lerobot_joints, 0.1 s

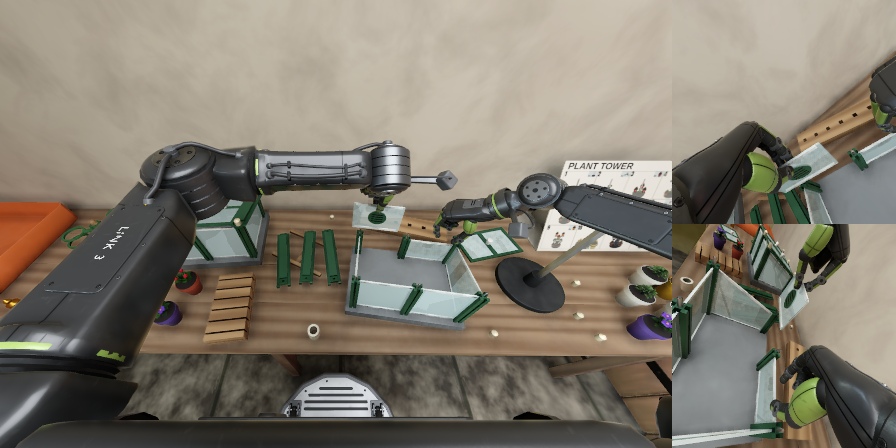R joints 92 70 -106 98 114 -45 -43, 472 -299 173, 0 1 -100, 53 85 1, 15, tips 15 25 124, 15 67 126, 6 44 74, -10 40 66, -21 39 59. L joints 91 2 -90 90 51 -84 83, 505 -112 255, 6 0 -100, -99 12 -6, 0, tips 15 -40 124, 24 -53 126, 6 -53 125, -10 -42 56, -22 -42 51. Torso joints 445. Base. Head 0 49. Camera 102 -3 651, 66 0 -75, 0 -100 0
{"right_j1.pos": 91.7, "right_j2.pos": 70.0, "right_j3.pos": -106.0, "right_j4.pos": 97.8, "right_j5.pos": 114.1, "right_j6.pos": -45.2, "right_j7.pos": -42.8, "right_grip.pos": 16, "right_thumb_x.pos": 14.7, "right_thumb_y.pos": 25.4, "right_thumb_z.pos": 124.3, "right_index_x.pos": 15.3, "right_index_y.pos": 67.1, "right_index_z.pos": 125.5, "right_middle_x.pos": 6.3, "right_middle_y.pos": 43.6, "right_middle_z.pos": 74.2, "right_ring_x.pos": -9.7, "right_ring_y.pos": 40.5, "right_ring_z.pos": 65.8, "right_little_x.pos": -20.9, "right_little_y.pos": 39.4, "right_little_z.pos": 59.5, "left_j1.pos": 90.7, "left_j2.pos": 2.1, "left_j3.pos": -90.5, "left_j4.pos": 89.9, "left_j5.pos": 50.5, "left_j6.pos": -83.9, "left_j7.pos": 83.3, "left_grip.pos": 0, "left_thumb_x.pos": 15.1, "left_thumb_y.pos": -40.3, "left_thumb_z.pos": 123.8, "left_index_x.pos": 24.0, "left_index_y.pos": -52.7, "left_index_z.pos": 125.6, "left_middle_x.pos": 6.0, "left_middle_y.pos": -53.4, "left_middle_z.pos": 124.8, "left_ring_x.pos": -9.9, "left_ring_y.pos": -42.2, "left_ring_z.pos": 56.0, "left_little_x.pos": -21.9, "left_little_y.pos": -41.6, "left_little_z.pos": 50.6, "t1.pos": 445.2, "forward.pos": 0.0, "left.pos": 0.0, "turn_left.pos": 0.0, "pan.pos": 0.0, "tilt.pos": 48.8}

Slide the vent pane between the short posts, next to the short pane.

{"right_j1.pos": 92.2, "right_j2.pos": 70.1, "right_j3.pos": -105.9, "right_j4.pos": 98.1, "right_j5.pos": 113.9, "right_j6.pos": -45.5, "right_j7.pos": -42.4, "right_grip.pos": 15, "right_thumb_x.pos": 14.6, "right_thumb_y.pos": 26.1, "right_thumb_z.pos": 125.0, "right_index_x.pos": 15.0, "right_index_y.pos": 67.5, "right_index_z.pos": 125.6, "right_middle_x.pos": 6.2, "right_middle_y.pos": 43.3, "right_middle_z.pos": 74.0, "right_ring_x.pos": -9.7, "right_ring_y.pos": 40.5, "right_ring_z.pos": 65.9, "right_little_x.pos": -20.6, "right_little_y.pos": 39.4, "right_little_z.pos": 59.6, "left_j1.pos": 90.2, "left_j2.pos": -2.4, "left_j3.pos": -91.3, "left_j4.pos": 84.2, "left_j5.pos": 49.8, "left_j6.pos": -81.5, "left_j7.pos": 82.4, "left_grip.pos": 0, "left_thumb_x.pos": 17.1, "left_thumb_y.pos": -58.7, "left_thumb_z.pos": 116.5, "left_index_x.pos": 21.4, "left_index_y.pos": -41.9, "left_index_z.pos": 120.8, "left_middle_x.pos": 5.4, "left_middle_y.pos": -46.4, "left_middle_z.pos": 121.6, "left_ring_x.pos": -10.4, "left_ring_y.pos": -41.6, "left_ring_z.pos": 56.8, "left_little_x.pos": -21.5, "left_little_y.pos": -41.6, "left_little_z.pos": 50.4, "t1.pos": 443.4, "forward.pos": 0.0, "left.pos": 0.0, "turn_left.pos": 0.0, "pan.pos": 0.0, "tilt.pos": 48.8}
